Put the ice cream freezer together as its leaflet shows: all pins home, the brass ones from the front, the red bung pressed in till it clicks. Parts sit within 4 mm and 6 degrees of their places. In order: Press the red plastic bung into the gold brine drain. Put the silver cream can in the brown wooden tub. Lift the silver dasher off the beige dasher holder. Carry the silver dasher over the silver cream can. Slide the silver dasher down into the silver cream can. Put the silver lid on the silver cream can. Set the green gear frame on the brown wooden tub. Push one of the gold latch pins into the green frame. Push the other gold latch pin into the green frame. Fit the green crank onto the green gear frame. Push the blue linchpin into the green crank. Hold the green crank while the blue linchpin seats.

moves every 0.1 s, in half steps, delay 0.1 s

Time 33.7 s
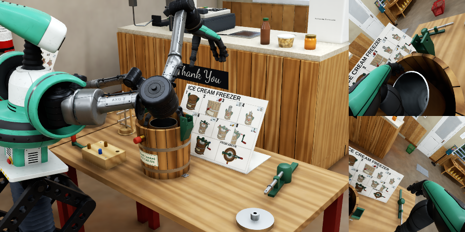C521 R521591610500600500581500559096t515488623i521606624m504606625r487607622l472604602e485597532 L481658645501600500402501480096t515525616i521382616m504380617r487380614l473387595e389632689

L498440499
L500440500
L500448500
L500458500
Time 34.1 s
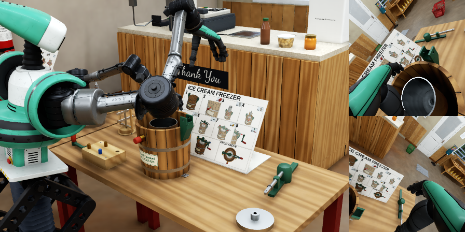C521 R521591610500600500581500559096t515488623i521606624m504606625r487607622l472604602e485597532 L481647645501600500402501480096t515525616i521382616m504380617r487380614l473387595e392627689

L498476499
L498490499
hold
hold
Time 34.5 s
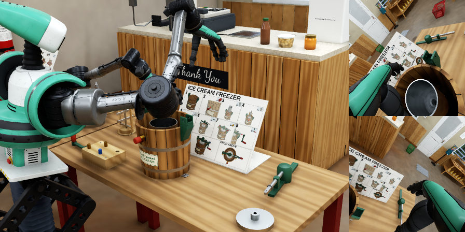C521 R521591610500600500581500559096t515488623i521606624m504606625r487607622l472604602e485597532 L481645645501600500402501480096t515525616i521382616m504380617r487380614l473387595e392625689

hold
hold
L500500500
hold
L500500500
hold
L500500500
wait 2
Lt500497502i501503503m500502502r500509502
Lt501493504i502508506m501506504r500541503l500519510
Lt503490506i502509506m502510506r501572478l504556505
Lt502490505i502510505m502511506r502565453l507572478
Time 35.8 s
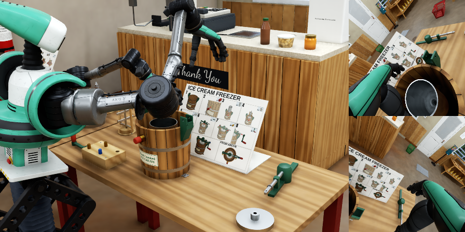C521 R521591610500600500581500559096t515488623i521606624m504606625r487607622l472604602e485597532 L481645645501600500402501480096t516519619i523388621m505386621r489425615l473411607e392626689

Li501506503l505551455
Lt498496502l503518463
Lt498499501r501501492l500501482
Lr501500495
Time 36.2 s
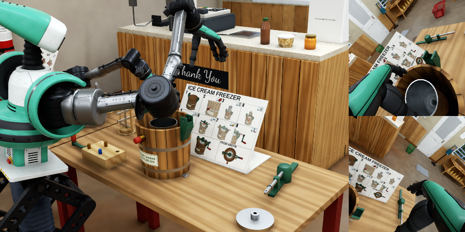C521 R521591610500600500581500559096t515488623i521606624m504606625r487607622l472604602e485597532 L481645645501600500402501480096t516512623i524394624m506393625r489460571l479461564e392626689

hold
L495492509t500490501i500505501m500506500r500500498l501500498
L486480523t500486501i500511501m500512500l501500499
L475472547t500486501i500512501m500512500
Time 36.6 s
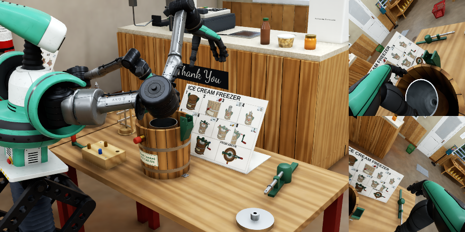C521 R521591610500600500581500559096t515488623i521606624m504606625r487607622l472604602e485597532 L480644647501600500402501480096t515508624i524398625m506397625r490460566l479461560e391625691

L463472570500502500500i500512500m500512500
L454476586t500494501i500511500m500512500e436490543
L450480591t500499498i500511500m500512500e428488542
L449482593t500499498i500511500m500512500
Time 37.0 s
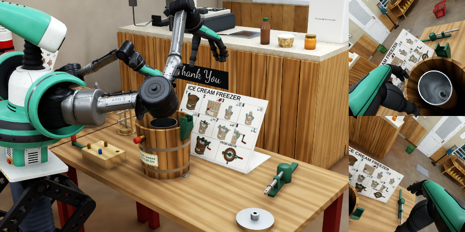C521 R521591610500600500581500559096t515488623i521606624m504606625r487607622l472604602e485597532 L471638665501600500402501481064t515495625i524415626m506415625r490460566l479461560e378623699

L449488593501502503500t500494499i500512500m500512500
L449490593t500489500i500512500m500512500
L449494593t500488500i500511500m500511500
L451496596t500489500i500506500m500505500
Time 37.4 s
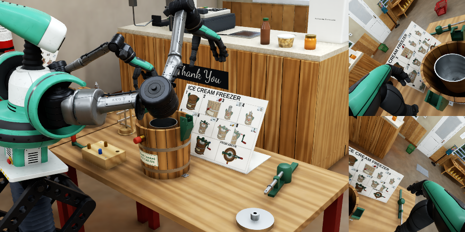C521 R521591610500600500581500559096t515488623i521606624m504606625r487607622l472604602e485597532 L461636683500600500402500482044t515487624i524428626m506429625r490460566l479461560e362622704

L449498595t500489500i500504500m500503500
L449500595500502500500t500497500
L449504593t500497499i500504499m500504499r500500499l500500499
L451506594502500501500t499498500i500500499m500501500r500499500l500500499e442486503
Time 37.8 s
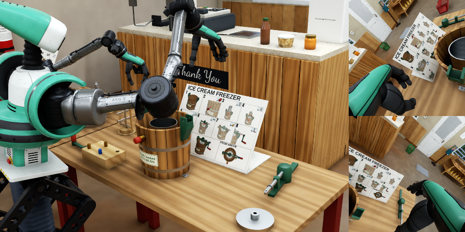C521 R521591610500600500581500559096t515488623i521606624m504606625r487607622l472604602e485597532 L449636707500600500401500483029t515478624i524434625m506434625r490460566l479461560e348621706

L451510594502500501500t500498500i500500499r500499500l501500500
L449512593t500495500i500501500m500501500r500500499l500500499
L449518593t500498500i500499501m500499500r500501500l500500501
L452524590t500498500m500501500
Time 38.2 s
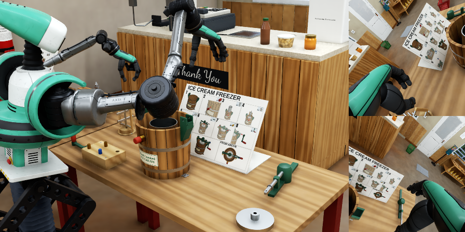C521 R521591610500600500581500559096t515488623i521606624m504606625r487607622l472604602e485597532 L438639727500600500401500483023t515474624i524435625m506435625r490460565l479461559e338619706

L454532586502502501500m500499500r500500501l500500501
L463538570
L475540545
L487530521
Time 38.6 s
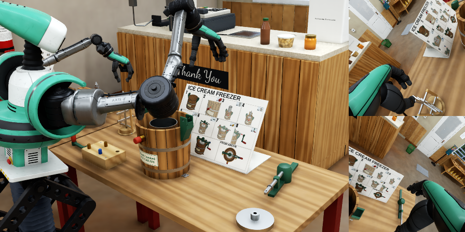C521 R521591610500600500581500559096t515488623i521606624m504606625r487607622l472604602e485597532 L430647742500600501401500484024t515473624i524434626m506434625r490460566l478461560e333620705

hold
L500502500
hold
hold
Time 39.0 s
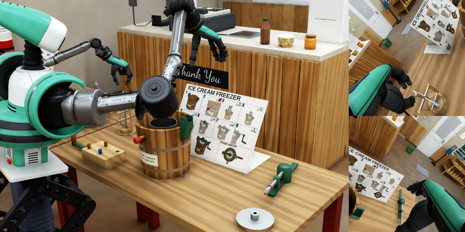C521 R521591610500600500581500559096t515488623i521606624m504606625r487607622l472604602e485597532 L430649743500600501401500484024t515473624i524434626m506434625r490460566l478461560e333620705

L497516501
L495532503
L497542503
L497546501
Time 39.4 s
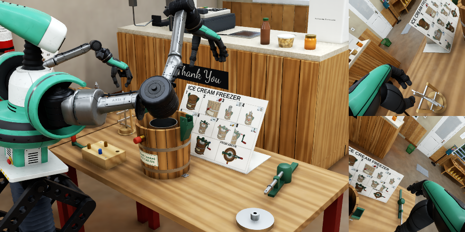C521 R521591610500600500581500559096t515488623i521606624m504606625r487607622l472604602e485597532 L429653744500600501401500484024t515473624i524434626m506434625r490460566l478461560e332621704

L500540500
L500532500
L500528500
L500524500
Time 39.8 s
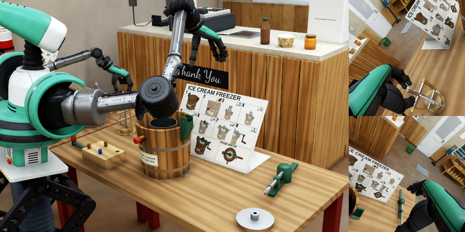C521 R521591610500600500581500559096t515488623i521606624m504606625r487607622l472604602e485597532 L429662744500600501401500484024t515473624i524434626m506434625r490460566l478461560e331623704

L498514499
hold
hold
hold
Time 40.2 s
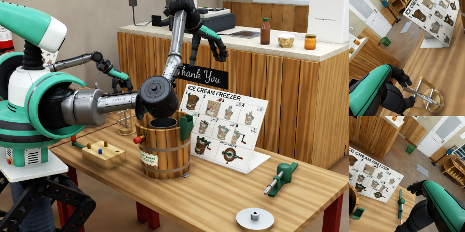C521 R521591610500600500581500559096t515488623i521606624m504606625r487607622l472604602e485597532 L429664744500600501401500484024t515473624i524434626m506434625r490460566l478461560e331623704

Lt500495500i500506500m500504500
hold
L500500500t500495500i500506500m500504500
Lt500496500i500506500m500504500
Lt500496500i500506500m500504500
